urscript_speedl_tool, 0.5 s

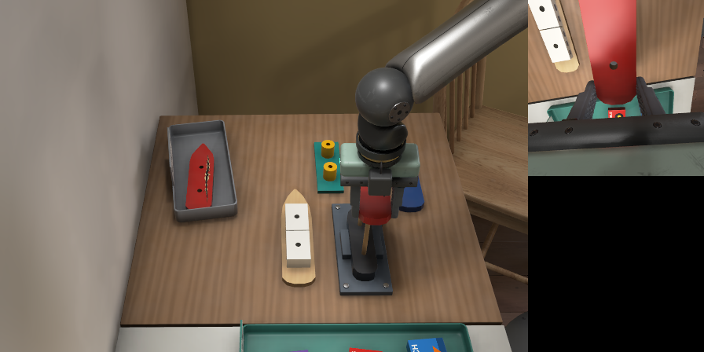R 161 750 711, 5 100 4, 100 -4 -8, 49. Base. Camera 929, -1 69 72, 100 2 0

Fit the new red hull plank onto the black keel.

speedl(in_tool([-0.006, -0.005, 0.016, 0.00, 0.00, -0.11]), a=5)
rq_move(164)
set_base([0.000, 0.000, 0.000])
